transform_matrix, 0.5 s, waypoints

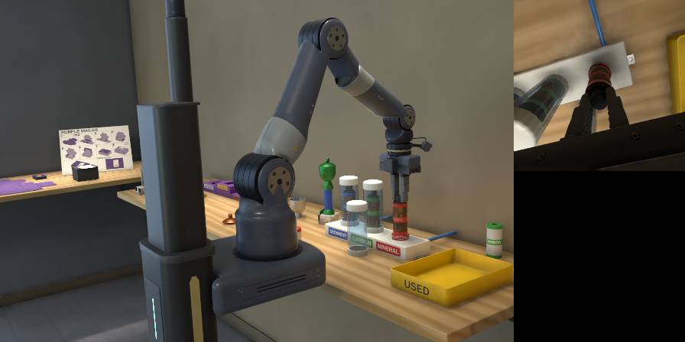R 523 28 161, 1 1 -100, 1 -100 -1, 21. Base. Camera -588 -1045 503, 51 84 -16, 85 -52 -5
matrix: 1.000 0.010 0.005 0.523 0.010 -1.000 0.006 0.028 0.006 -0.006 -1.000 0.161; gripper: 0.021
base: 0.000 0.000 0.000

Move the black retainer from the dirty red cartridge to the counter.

matrix: 1.000 0.009 0.006 0.511 0.009 -1.000 0.007 0.022 0.006 -0.007 -1.000 0.209; gripper: 0.000
